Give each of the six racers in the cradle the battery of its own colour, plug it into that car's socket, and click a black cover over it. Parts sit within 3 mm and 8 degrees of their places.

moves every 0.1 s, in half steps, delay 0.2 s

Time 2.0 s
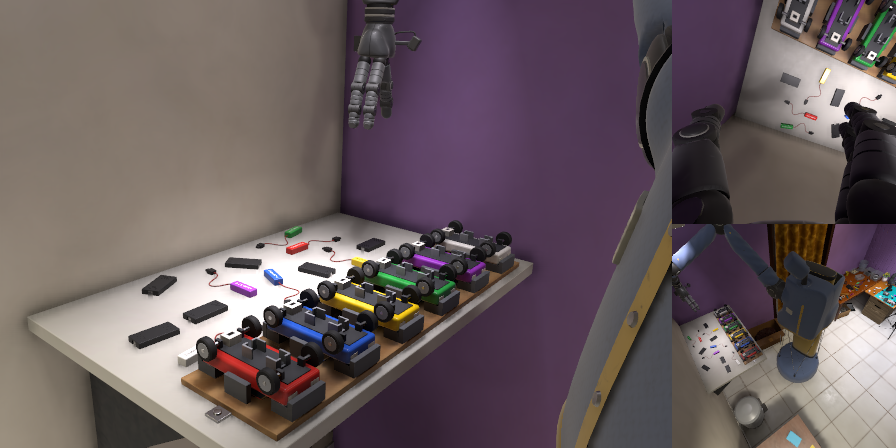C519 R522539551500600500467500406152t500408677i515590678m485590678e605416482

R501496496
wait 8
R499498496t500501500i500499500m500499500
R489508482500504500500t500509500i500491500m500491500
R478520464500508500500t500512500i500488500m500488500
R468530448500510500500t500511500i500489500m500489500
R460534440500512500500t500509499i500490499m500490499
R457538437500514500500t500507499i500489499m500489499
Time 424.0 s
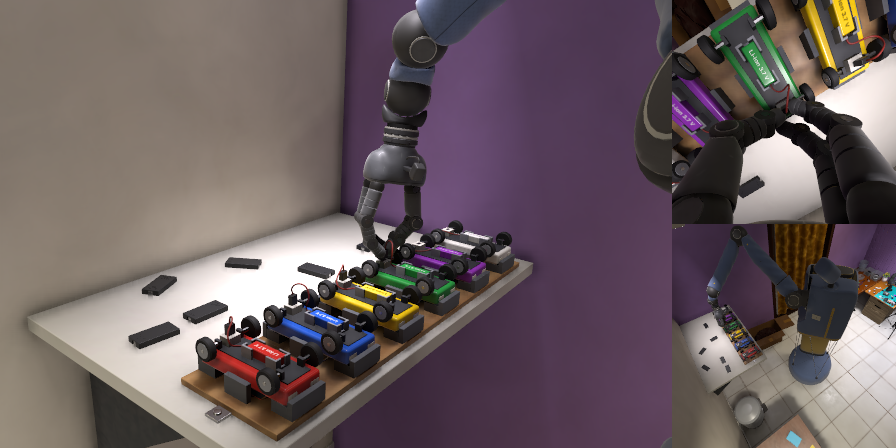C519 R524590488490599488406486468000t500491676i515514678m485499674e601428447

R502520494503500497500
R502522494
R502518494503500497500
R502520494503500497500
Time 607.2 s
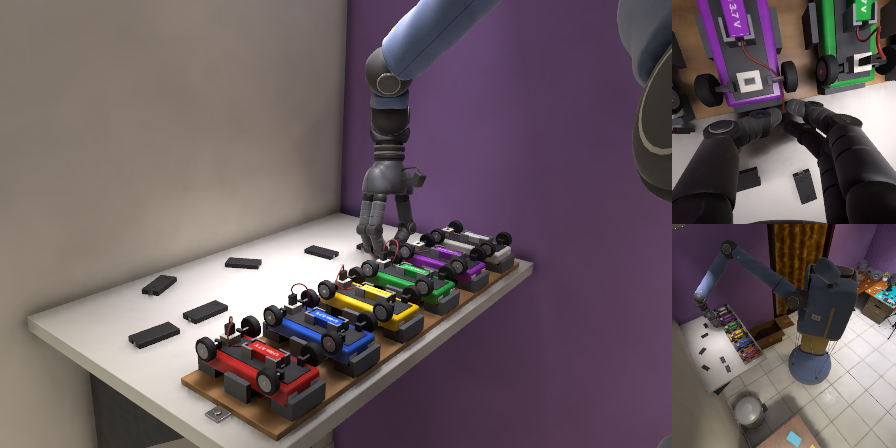C519 R528602511502597475423485438003t500485676i515512678m485509678e585445461

R501492498m500500499
R502476501500502500500t500503499m500499499
R505458504502506501500
R513446504506518500500
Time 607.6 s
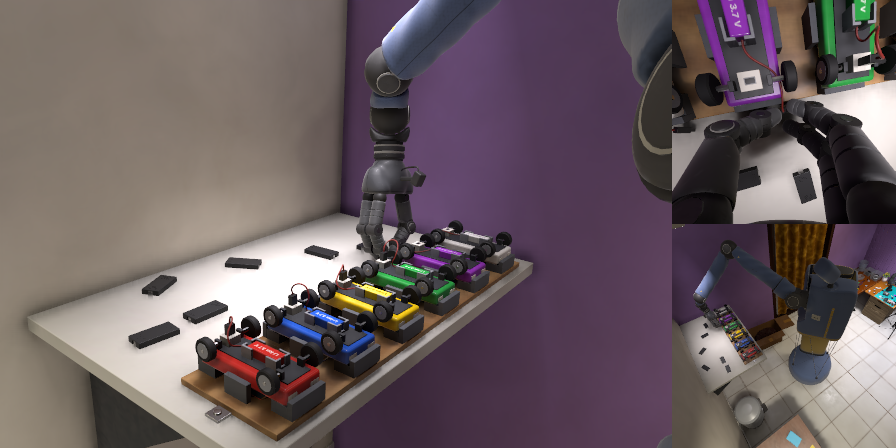C519 R528599511502597475423486438002t500486676i515512678m485508677e585444460

R525444501511528499500
R532452497511530499500
R537464495511526499500
R540478491509524497500
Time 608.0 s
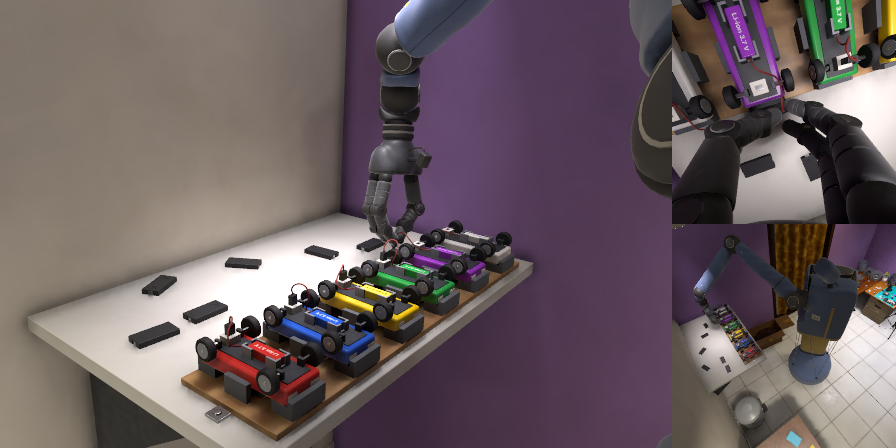C519 R532589512498598482413489451002t500486676i515512678m485508677e595437455

R538486491506520495500
R532494491503514497500
R523498492
R512498493500502500500
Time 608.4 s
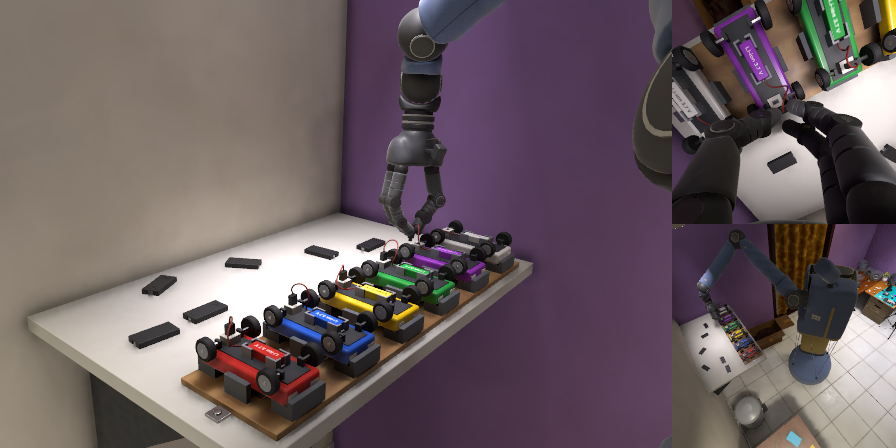C519 R540587511498599487407494464002t500486676i515512678m485508677e603434451

hold
hold
hold
R498500499500500487500
R496502501499498475500
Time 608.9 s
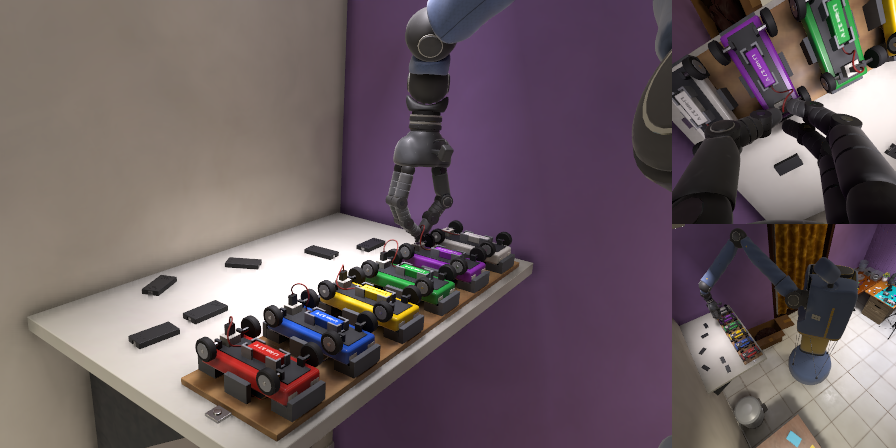C519 R541587510498599487407494465002t500486676i515512678m485508677e604433450

R494502500500498479500
R496502499i500497500
hold
R503496497
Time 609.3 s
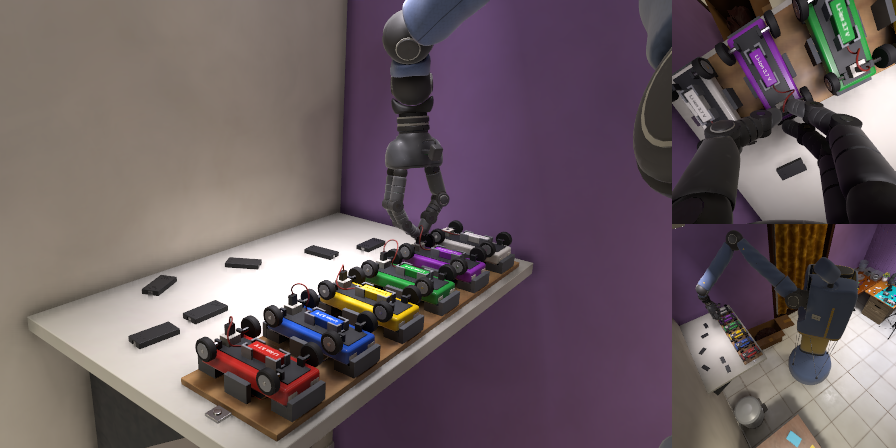C519 R541588511511599487407505464002t500486676i515513678m485508677e593433452

hold
hold
hold
hold
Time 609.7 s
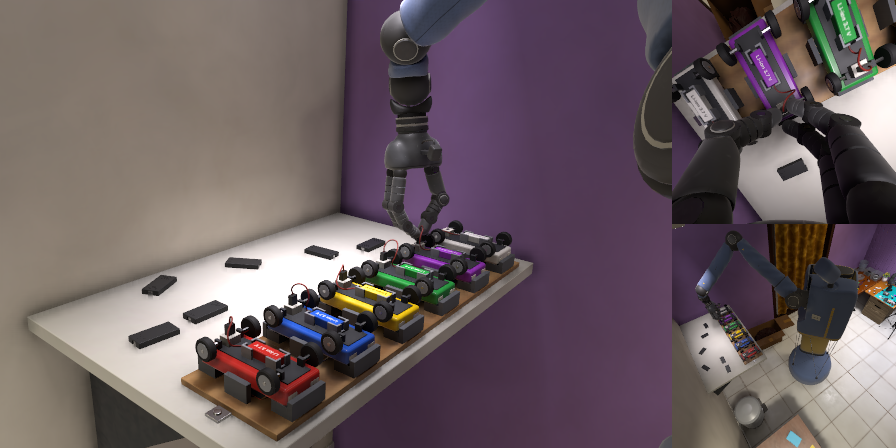C519 R541588510510599487407505464002t500486676i515512678m485508677e593433452

hold
R501500498
hold
hold
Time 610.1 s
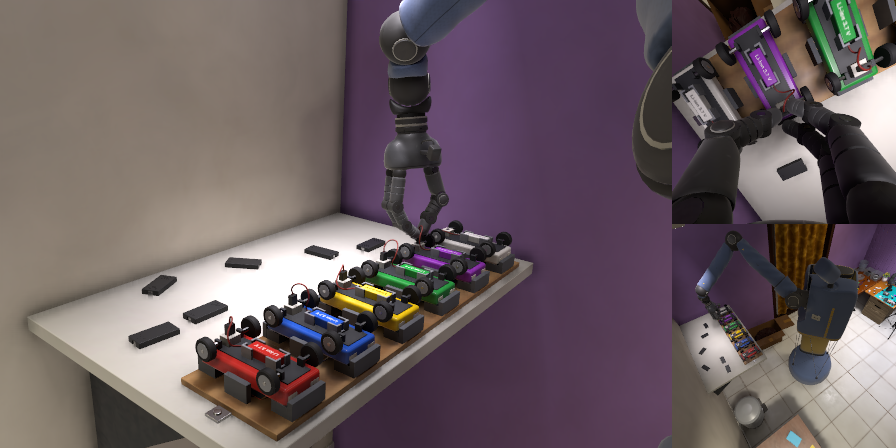C519 R541588510510599487407505464002t500486676i515512678m485508677e592433452

Rt500503499
hold
Rt500502499
hold
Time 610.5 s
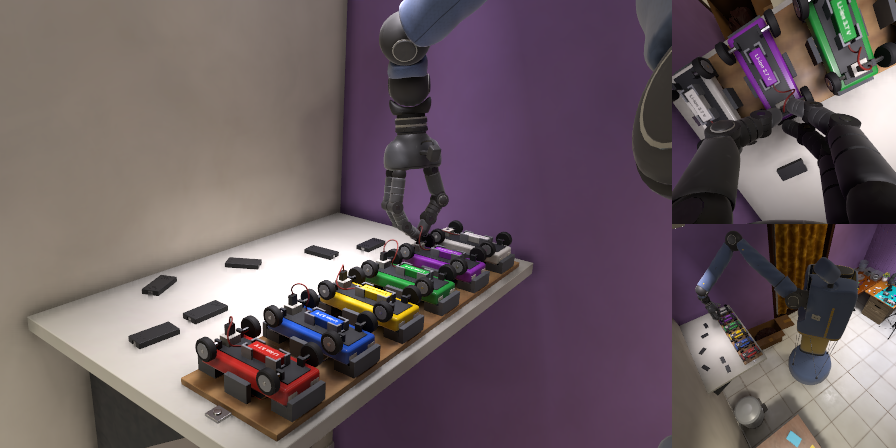C519 R541588511510599487407505464001t500486676i515512678m485508677e592433452

R502496499
hold
R504496499
R502500499
R502502499
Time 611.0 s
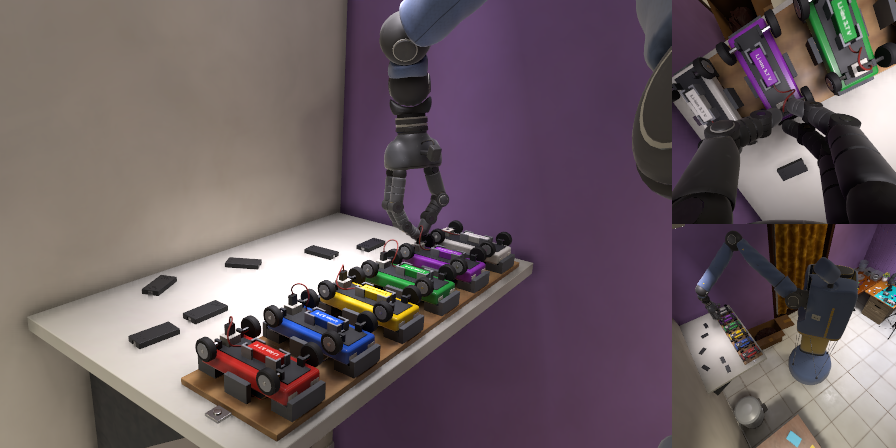C519 R541588511510599487407505464002t500486676i515512678m485508677e593433452

hold
Rt500503499i500496498m500499500
hold
Rt500504498i500496498m500498499
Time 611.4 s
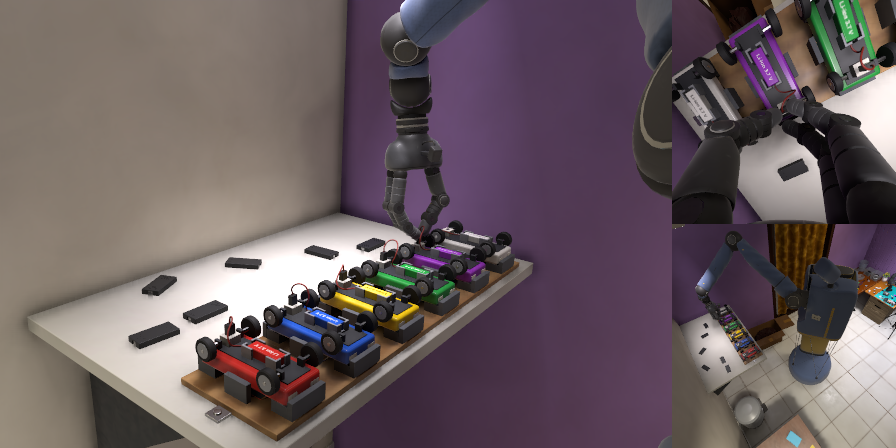C519 R541588511510599487407505464001t500486676i515512678m485508677e593433452

Rt500505498i500495498m500498499
R499498496t500506498m500498499
hold
R499500496i500494498
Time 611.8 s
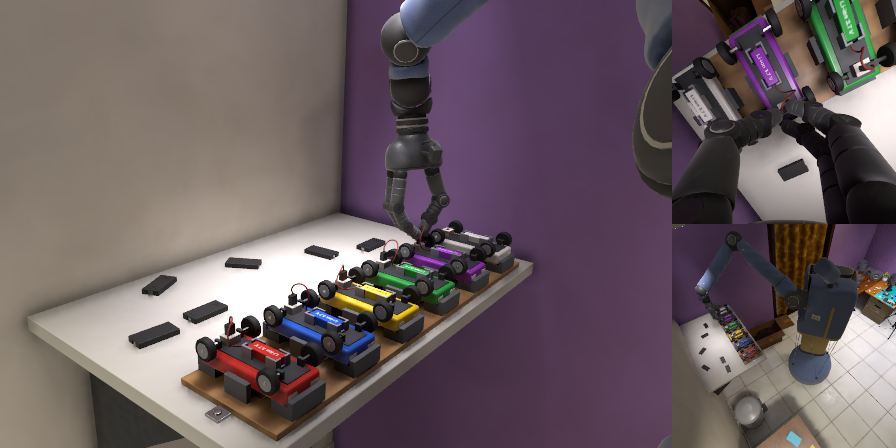C519 R541588511510599487407505464000t500487676i515512678m485506676e593433452

R499500496
hold
hold
hold
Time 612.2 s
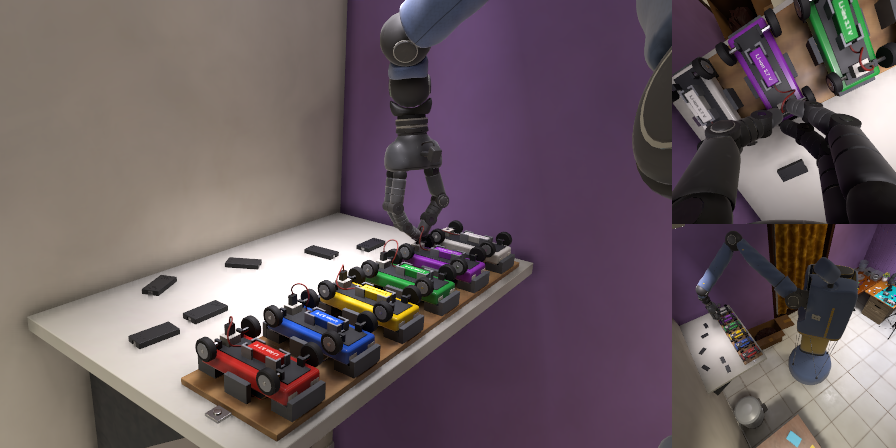C519 R541588510510599487407505464000t500487676i515512678m485506676e593433452

R501498498t500504499i500495499
Rt500503499i500496499m500501501
hold
R501496498505500497500
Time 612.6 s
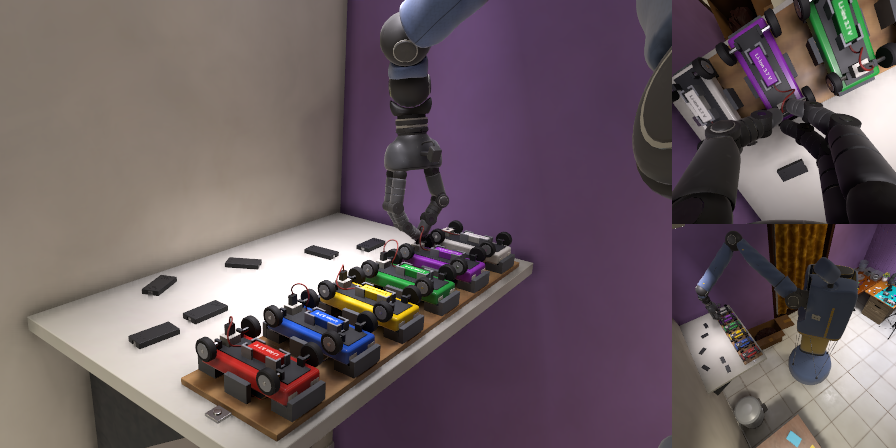C519 R541588510510599487407505464000t500487676i515512678m485506676e593433452

R499494496511500493500t500503499
R496494493519500487500
R496494493522500484500t500501499i500497499m500501500
R497494495516500488500
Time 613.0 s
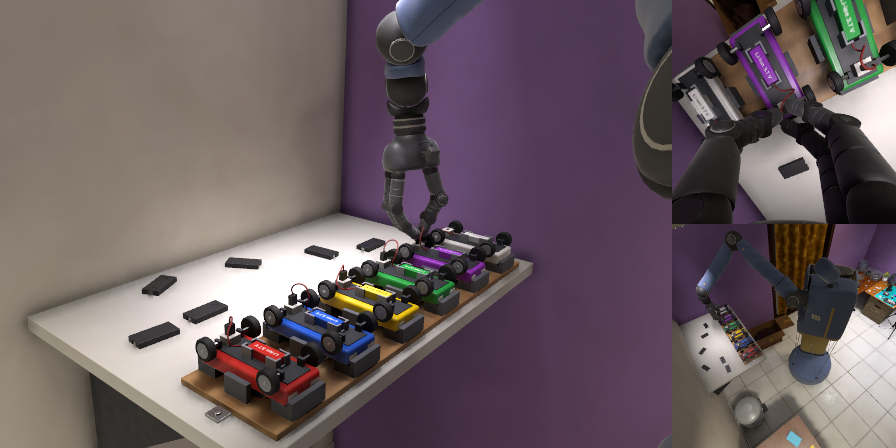C519 R541588510515599494407512464000t500487676i515512678m485507677e590431451

Rt500502499
hold
hold
hold
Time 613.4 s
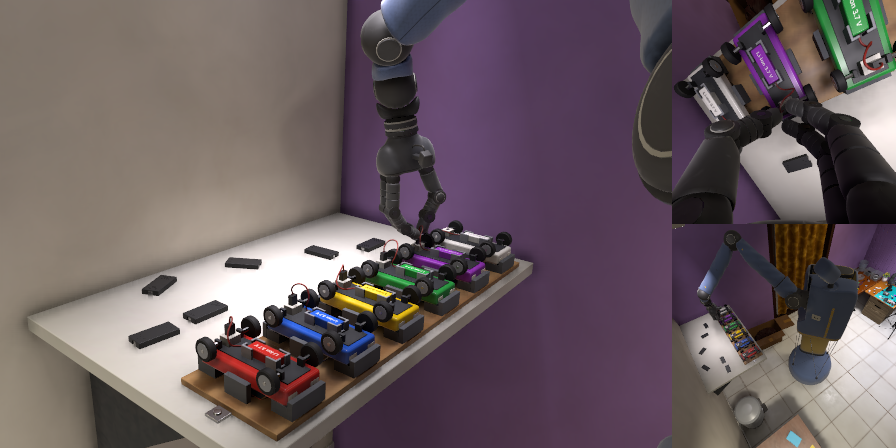C519 R541587510521598501408520466000t500487676i515511678m485508677e587430451

hold
R503498497
hold
R503498497
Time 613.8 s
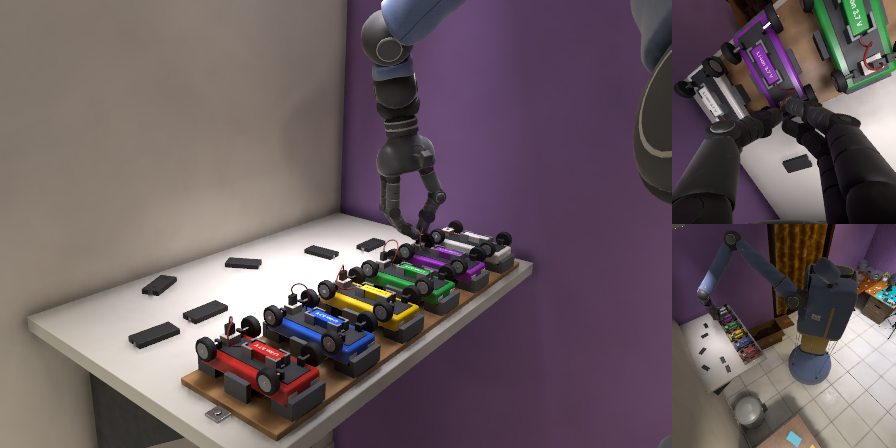C519 R541588510521598501408520465000t500487676i515511678m485508677e587430451

hold
hold
hold
R501498498495500503500
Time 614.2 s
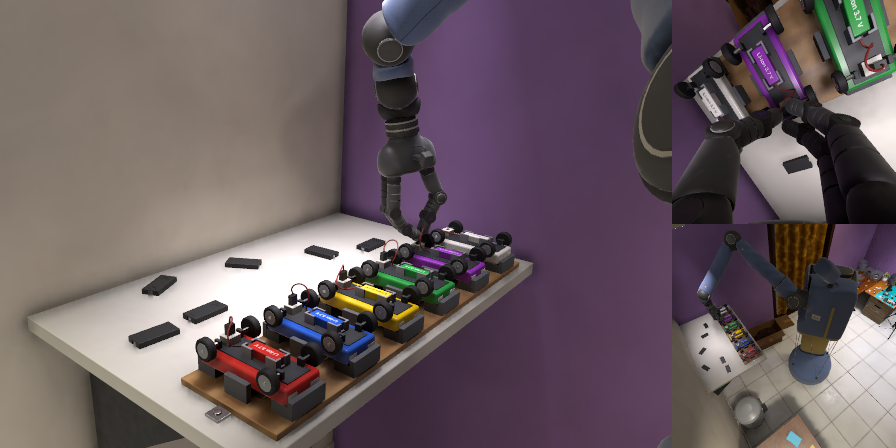C519 R541588510521598501408520465000t500487676i515511678m485508677e587430451

R502500499489500507500
R502500499486500510500
R502500501488500511500
R501500498491500508500
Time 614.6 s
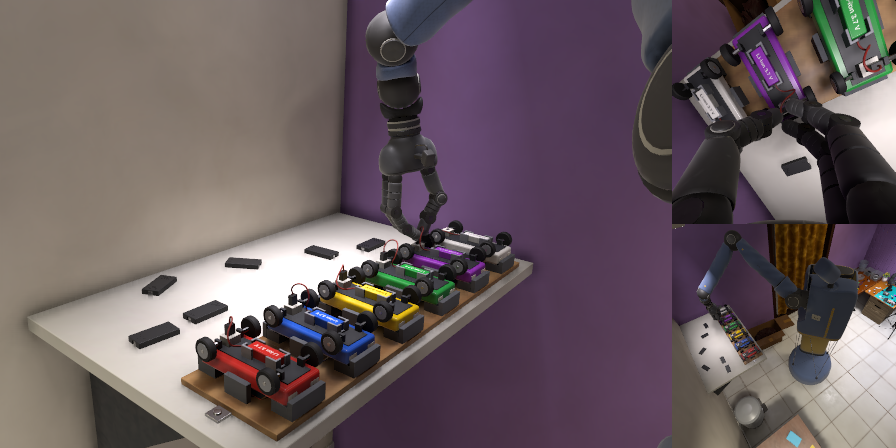C519 R541588510516599493407512464000t500487676i515511678m485508677e589431451

hold
hold
R501500498m500499500
Rt500503499i500497499
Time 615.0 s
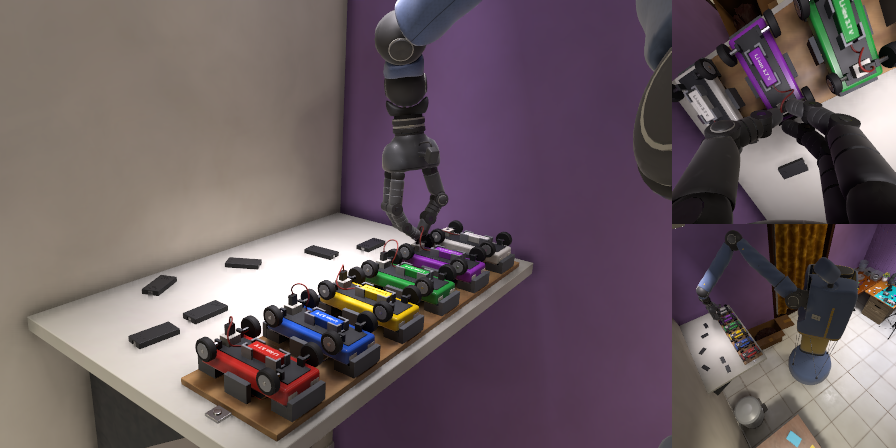C519 R541588510513599491407509464000t500487676i515511678m485508677e591432452

R501500498497500503500
R501500496492500506500
R501500496491500508500
R499500498491500508500
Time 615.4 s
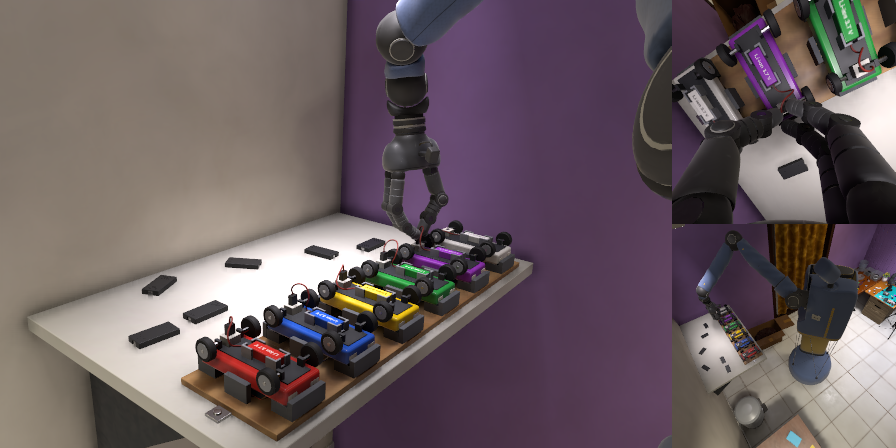C519 R541588510511599487407506464000t500487676i515511678m485507677e592433452

hold
hold
hold
hold
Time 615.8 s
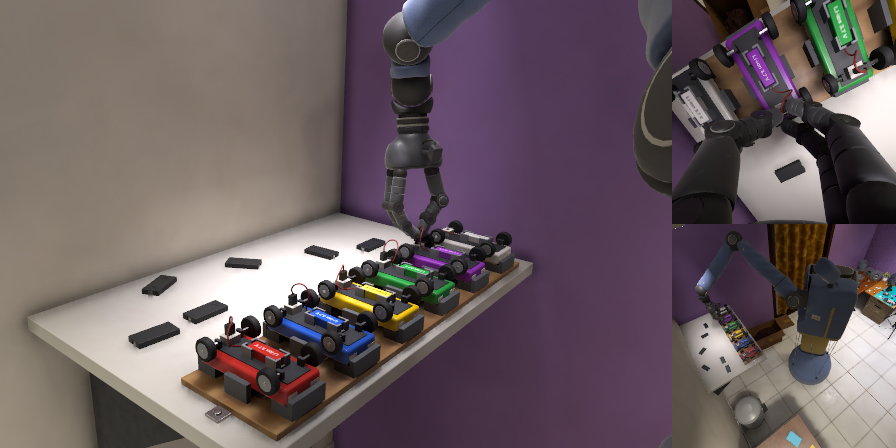C519 R541588510508598484407502464000t500487675i515511678m485507677e594434453

hold
R501500496503500497500
R499498496509500492500
R499498496516500490500
R497498495519500487500
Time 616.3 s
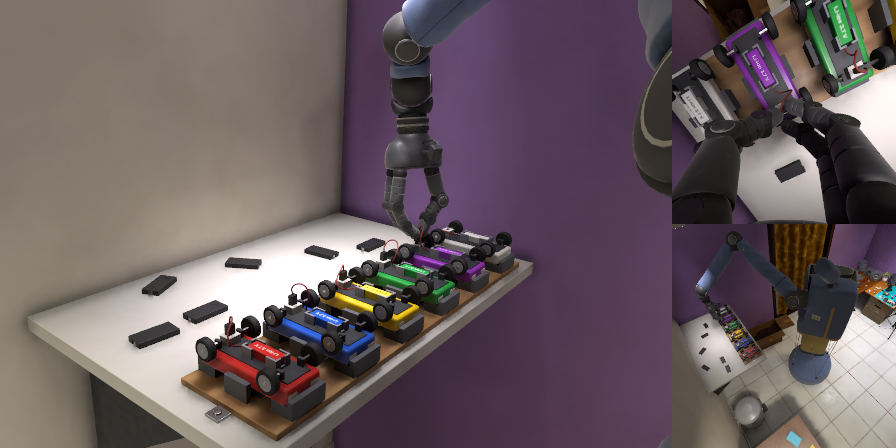C519 R541588510511599487407505464000t500488675i515511678m485507677e592433452

R499498496519500485500
R497500495519500487500e458494502
R499500496516500490500
R499500496511500491500
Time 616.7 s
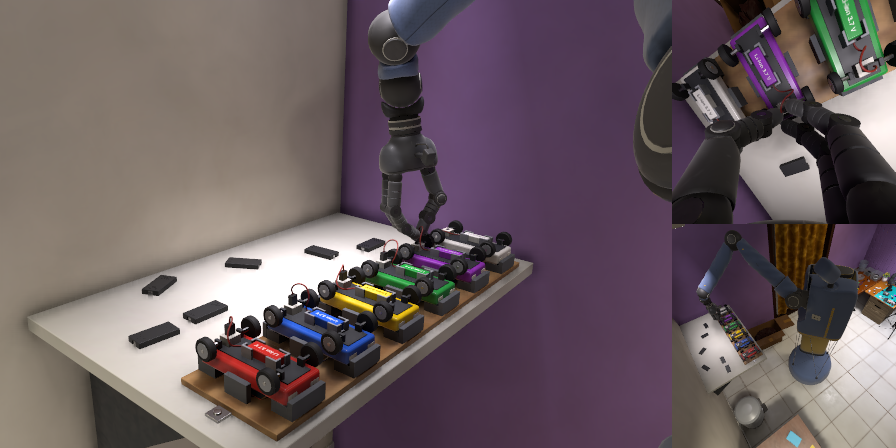C519 R541588510519598499408517465000t500487676i515511678m485507677e587430451

hold
R502500499502500499500
hold
R502500499
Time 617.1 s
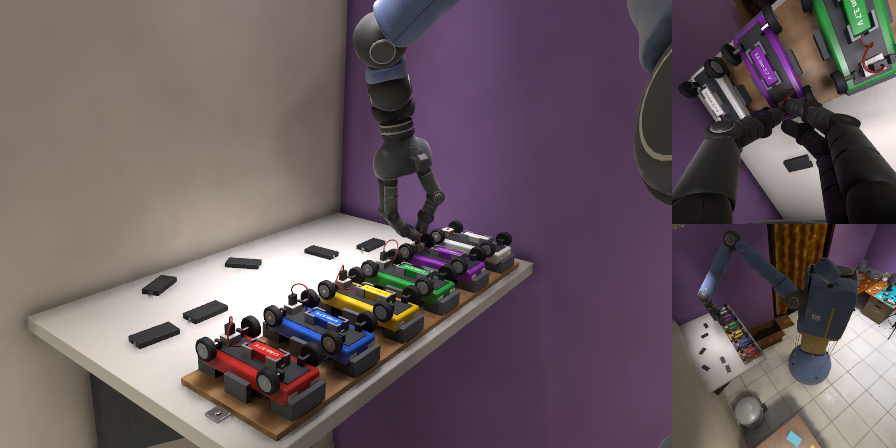C519 R540588509524597505409524466000t500487676i515511678m485507677e583429451

hold
R502500499
R504500501
R504500501
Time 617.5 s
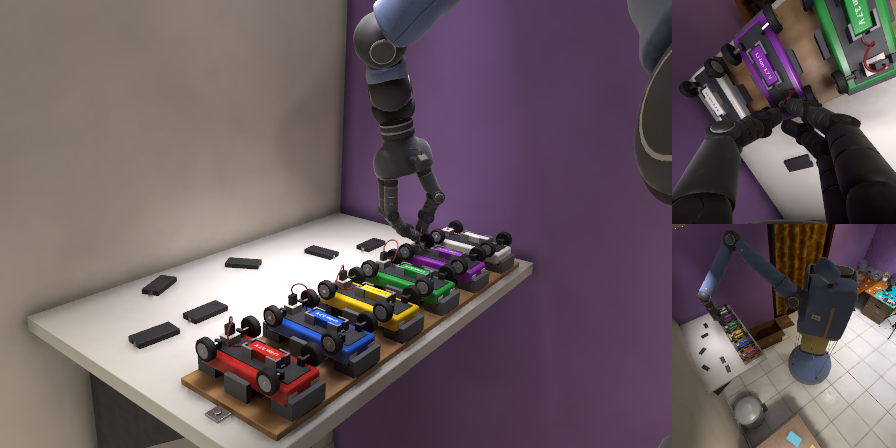C519 R540588509524597505409525467000t500487676i515511678m485507677e583429451

R504500501
hold
hold
Rt500504499i500496499m500499500
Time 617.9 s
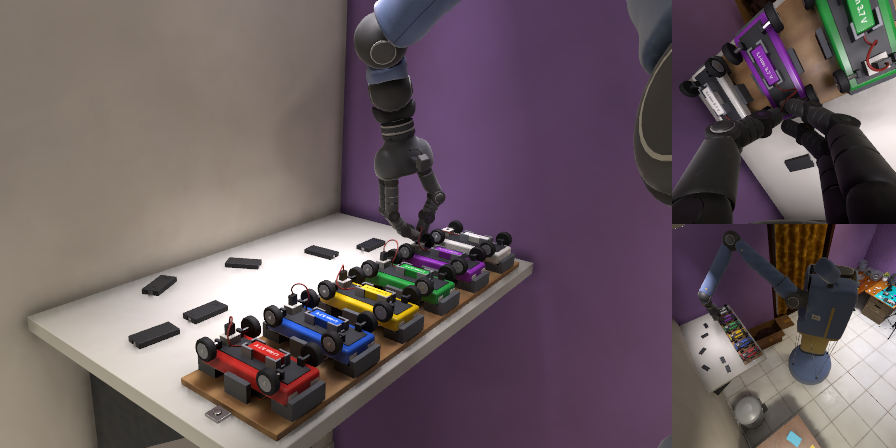C519 R541588510524597505409524467000t500487676i515511678m485507677e583429451

R501500498
R501502496
R499502496
hold
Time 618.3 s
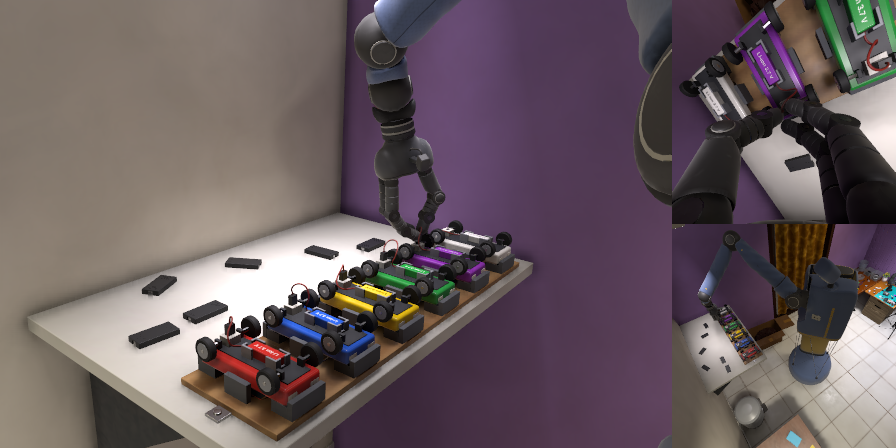C519 R541588510524597505409525467000t500488676i515511678m485506677e583429451

R501502496
hold
hold
R501502496500504500500
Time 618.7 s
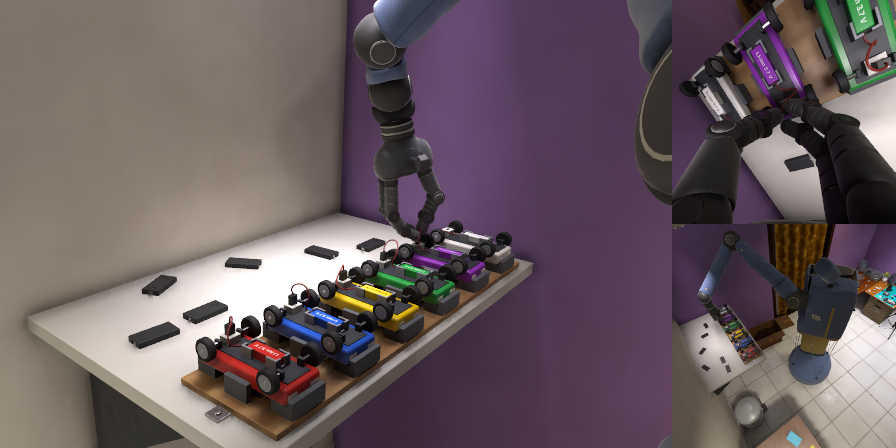C519 R541588510524597505409525467000t500488676i515511678m485506677e583429451

R501504496500508500500
R502506494499510502500
R502506494499510502500
hold
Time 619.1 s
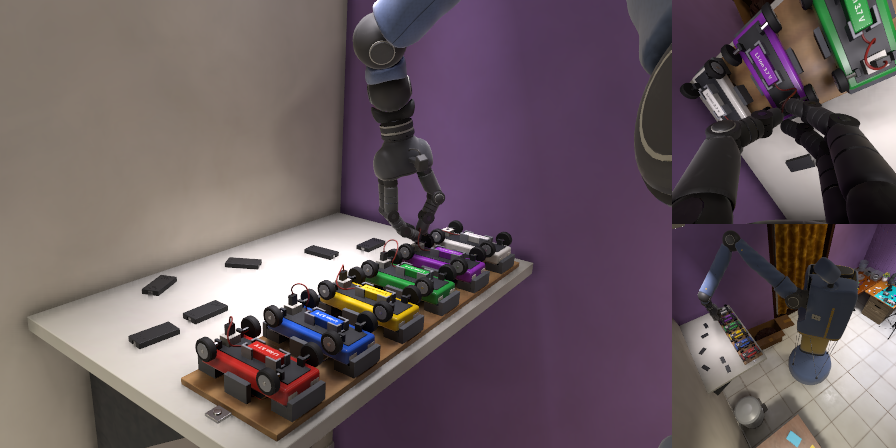C519 R541588510524597504408525471000t500487676i515510678m485506677e584429451

hold
R500508494500498500500
R498510493500496500500
R496512493
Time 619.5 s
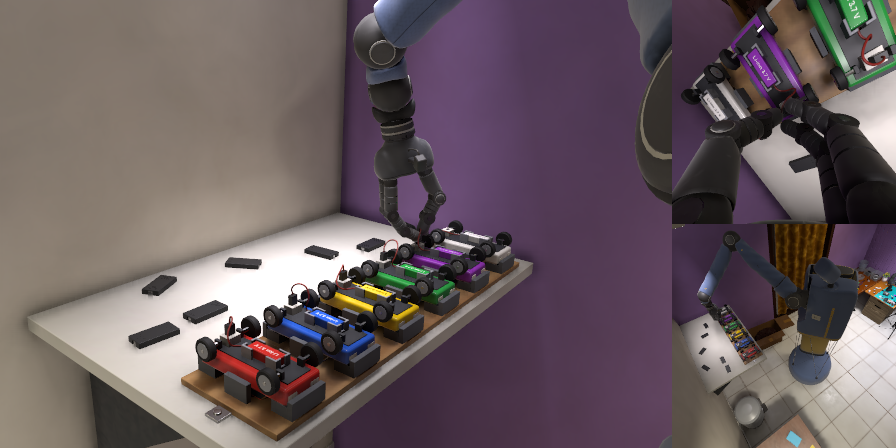C519 R541588510525597504407525473000t500487676i515510678m485506677e584430451

R496514493498498501500
R499512491498498501500
hold
hold
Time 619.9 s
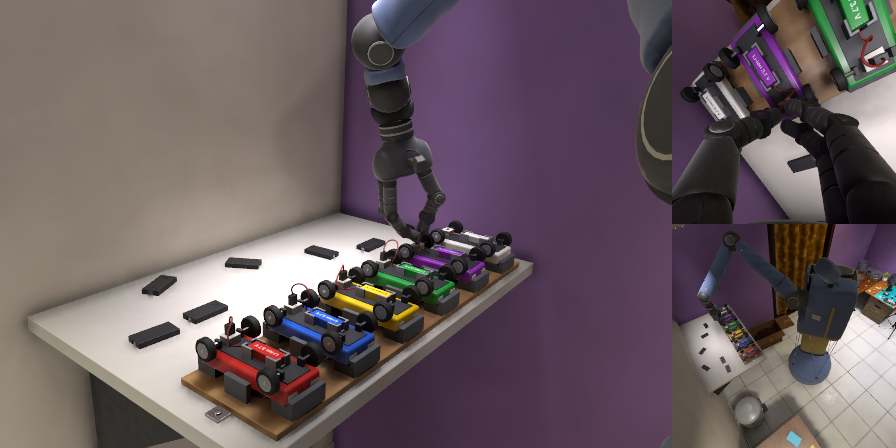C519 R540588509525597504408525471000t500486676i515509677m485506677e583430451

R498512493
hold
R500510494499498502500
R501506496
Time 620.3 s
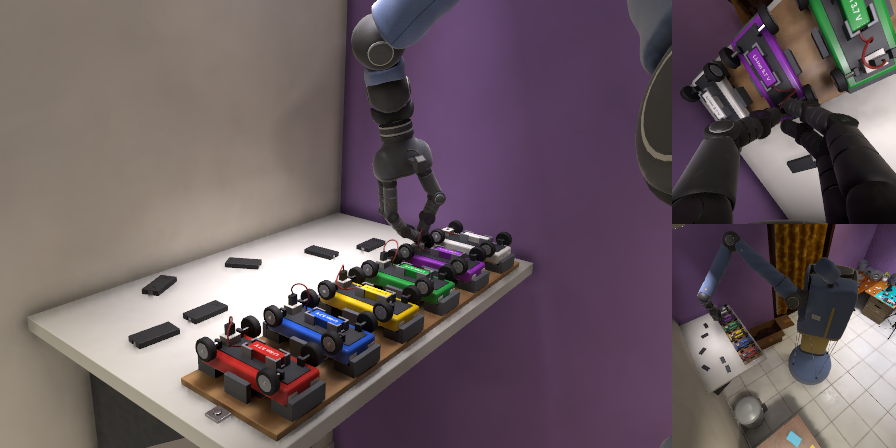C519 R540588509525597505408525471000t500485676i515509677m485506677e583430451

R501504496499498502500
R502500499497496503500
R504500499489498509500
R504500501481500515500
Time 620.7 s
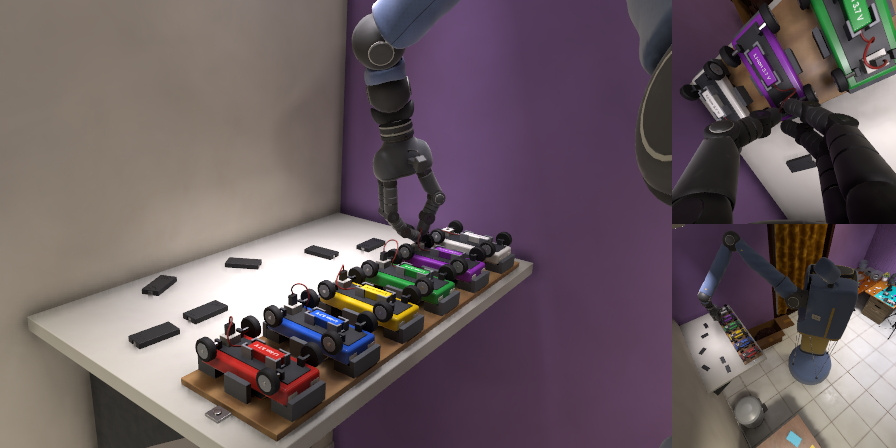C519 R540588510525597505408525469000t500486676i515509678m485506677e583429451

R504500501478500518500
R506500502478500518500
R504500501480500517500
R502498501483500514500
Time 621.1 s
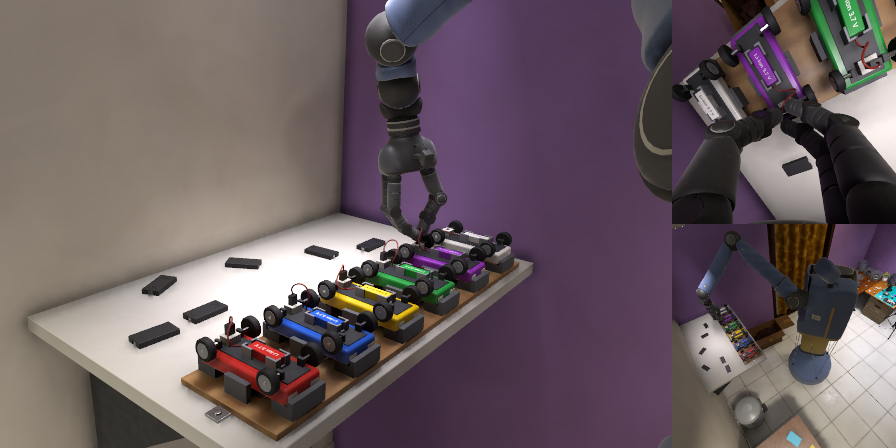C519 R541588510514599491407510466000t500487676i515510678m485506677e590432452

hold
hold
hold
R500500494506500495500
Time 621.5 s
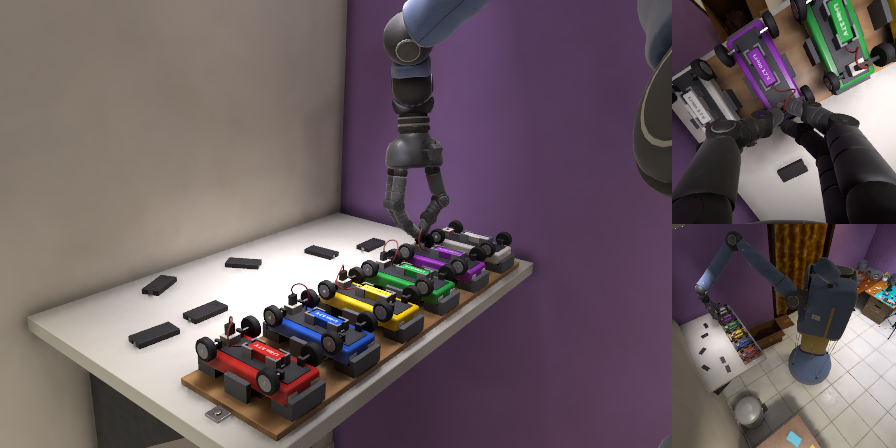C519 R541588511508598483406502465000t500488676i515510678m485506677e593434453

R500502494514500490500
R498500493521500486500
R496500493522500484500
R498500493522500484500
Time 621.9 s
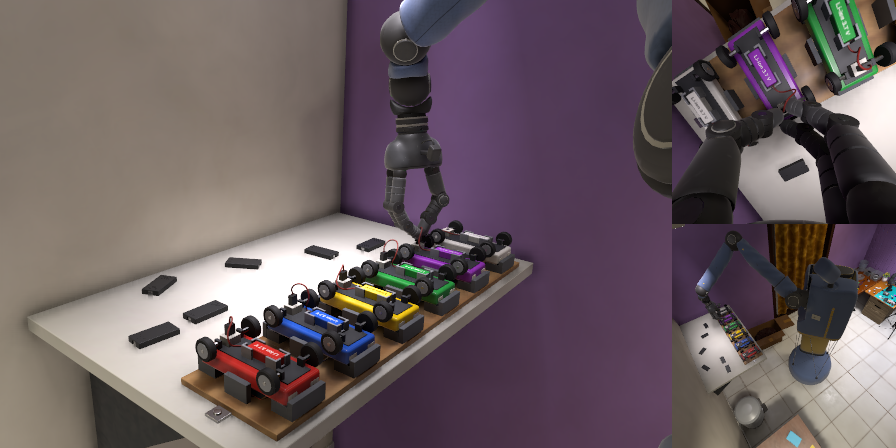C519 R541588510513599490406509466000t500488676i515510678m485506677e590431452

R497502495519500485500
R499502496519500487500
R501502498516500488500t500503499
R502500499513500491500
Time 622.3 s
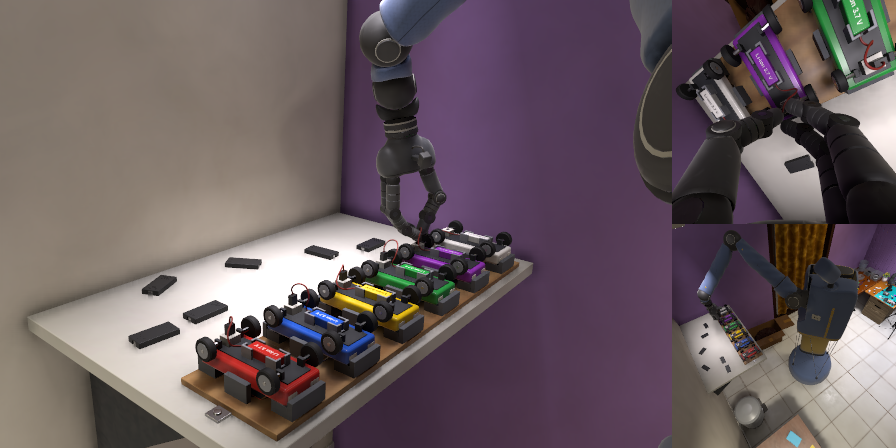C519 R541588510524597504408524468000t500488676i515511678m485506677e583429451

R501502498508500494500
R502502499506500495500
hold
hold
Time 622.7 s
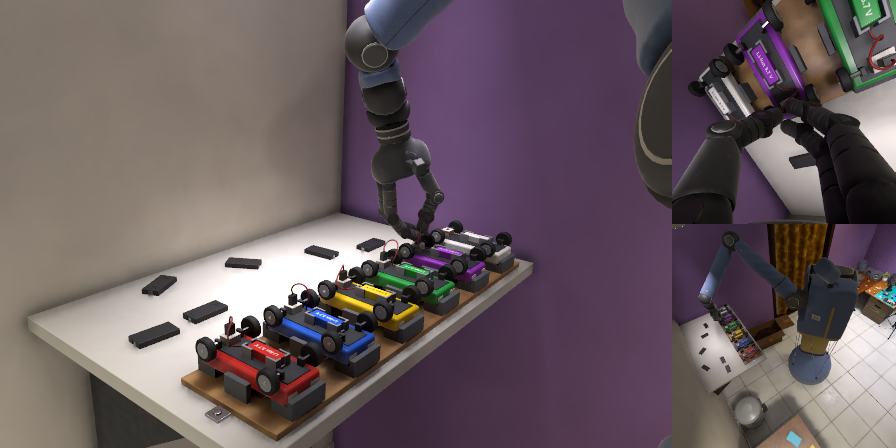C519 R541588510530595512410533470000t500488676i515511678m485506677e579429451

hold
R502500499
R501502496
R499502496497500503500
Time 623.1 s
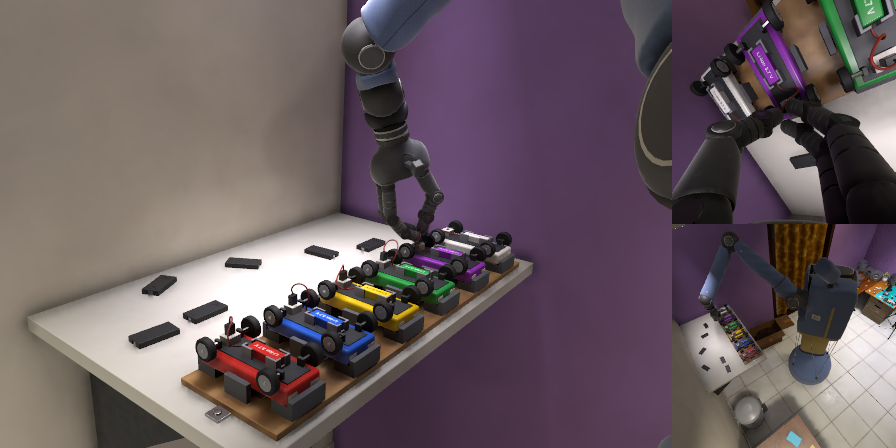C519 R541588510531594513410533471000t500488676i515511678m485506677e579429451

R499500496494500506500
R501500498488500511500
R504500499483500514500
R504500501480500517500
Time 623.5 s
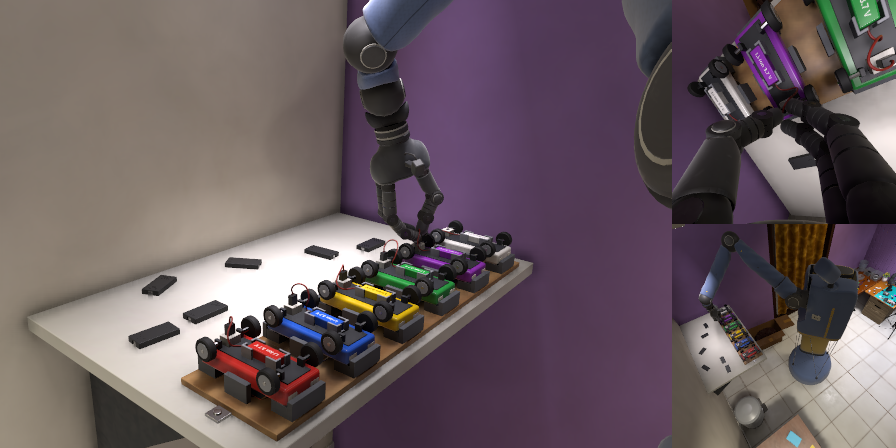C519 R540588509528596510409530470000t500488676i515510678m485506677e582429451

R504498499478500516500
R504498501478500518500
R504500501478500518500
R504500499486500512500
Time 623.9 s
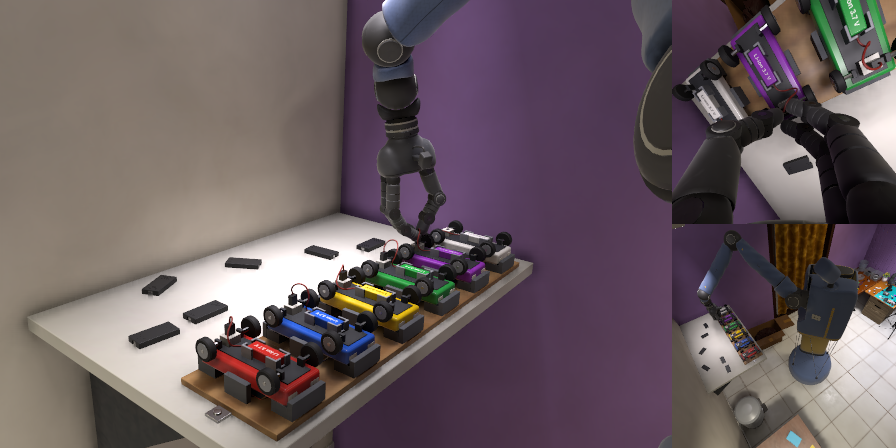C519 R541588510516599494407513466000t500488676i515511678m485506677e590431452

R502500499494500505500
hold
hold
R499502498498500501500
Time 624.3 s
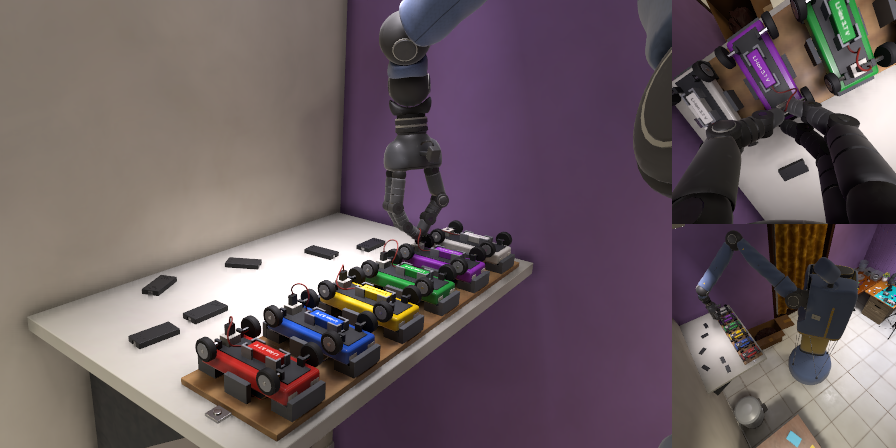C519 R541588510511599487406506466000t500489675i515511678m485506677e593433452

R500502500497500503500
R500504500494502505500
R500504500494502505500
R501504498497502503500
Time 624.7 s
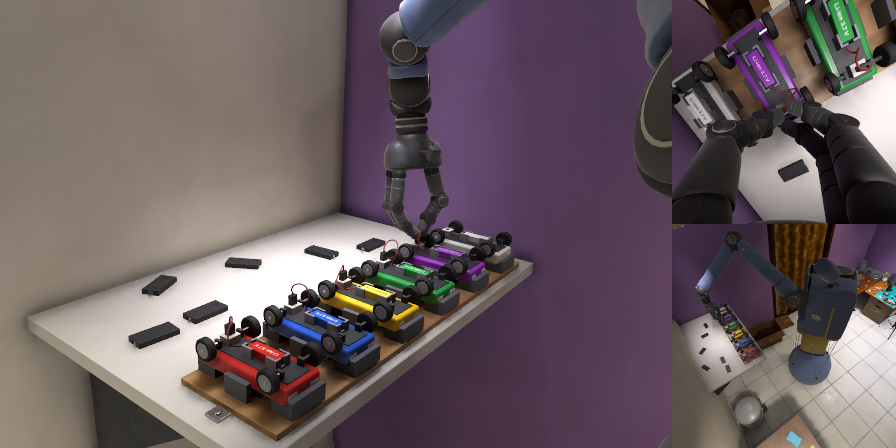C519 R541588510509598485406504466000t500489675i515511678m485506677e593434453

hold
hold
hold
R501504496500502500500
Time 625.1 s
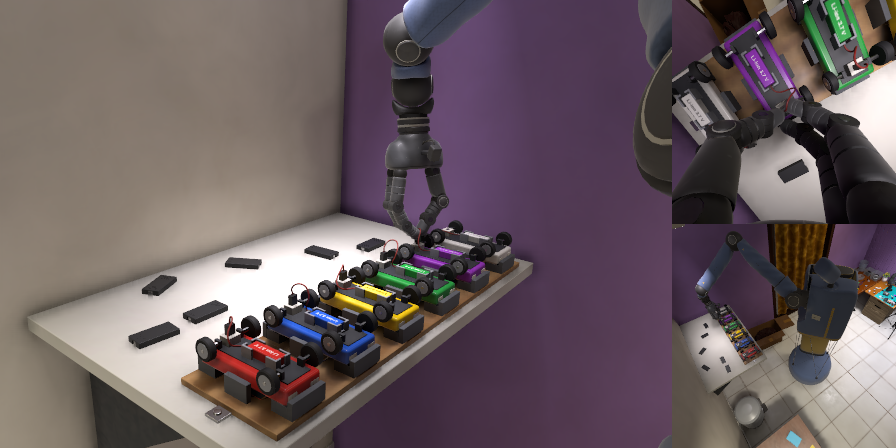C519 R541588510508598484406502467000t500489675i515511678m485506677e594434453

R501506496500504500500
R501506496500504500500
R501506496500504500500
hold
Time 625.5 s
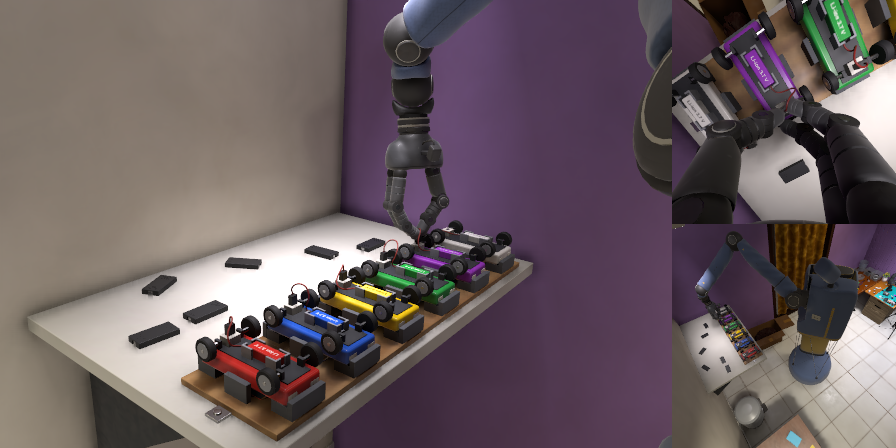C519 R541588510508598484405502469000t500489675i515511678m485506677e594435453

hold
R501508496
R501512496
R501512496
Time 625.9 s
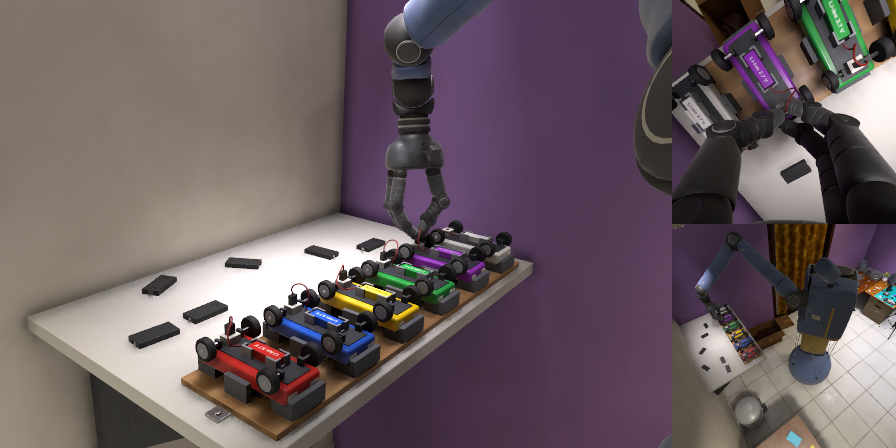C519 R541589510508598484405503470000t500489675i515511678m485506677e595435453

R501510496
R501512496
hold
R499512496
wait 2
R499508496
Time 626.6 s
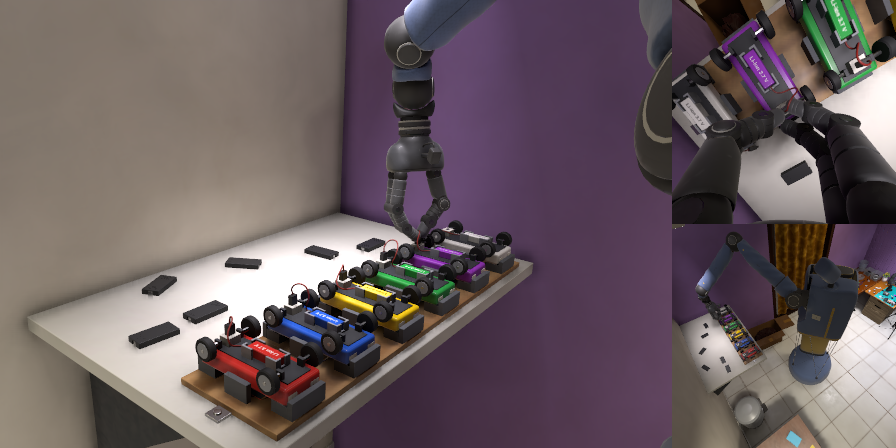C519 R541589510508598483405503470000t500489675i515511678m485506677e595436454

R499504496t500502500
R499502496
R499500498
R501498498
R501500496
hold
